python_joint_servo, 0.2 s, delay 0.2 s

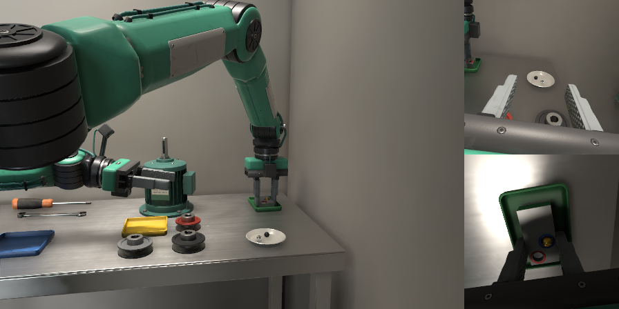R joints -65 142 -2 56 164 -54 -29, 645 -646 21, 0 0 -100, 3 -100 0, 36. L joints 67 -6 -87 77 -46 19 -68, 470 -381 133, -17 -98 -13, -98 17 0, 62. Torso joints 610. Camera -313 -396 327, 97 -16 -18, -16 -99 0
right.servo_j([-1.140, 2.473, -0.033, 0.982, 2.862, -0.947, -0.502])
right.gripper.move(0.036)
left.servo_j([1.178, -0.101, -1.518, 1.352, -0.811, 0.327, -1.180])
left.gripper.move(0.062)
torso.move(0.610)

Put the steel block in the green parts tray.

right.servo_j([-1.134, 2.470, -0.033, 0.993, 2.858, -0.936, -0.500])
right.gripper.move(0.046)
